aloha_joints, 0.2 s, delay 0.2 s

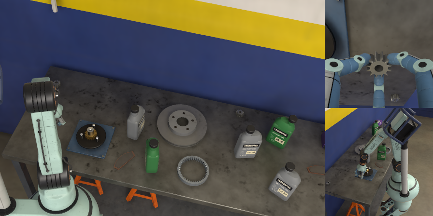R joints -12 0 136 -5 28 -39, 327 72 980, 15 2 -99, 56 82 10, 31, tips 0 -23 146, 21 12 146, -20 11 147. Torso joints 274. Base. Camera -780 -328 2534, 61 -6 -79, 0 -100 7
[-0.217, -0.003, 2.375, -0.081, 0.486, -0.686, 0.22, 0.000, -0.023, 0.146, 0.021, 0.012, 0.146, -0.020, 0.011, 0.147, 0.274, 0.000, 0.000, 0.000]

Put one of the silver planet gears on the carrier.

[0.080, -0.122, 2.404, 0.012, 0.637, -0.957, 0.11, 0.000, -0.009, 0.140, 0.004, 0.003, 0.137, 0.000, -0.001, 0.136, 0.274, 0.000, 0.000, 0.000]
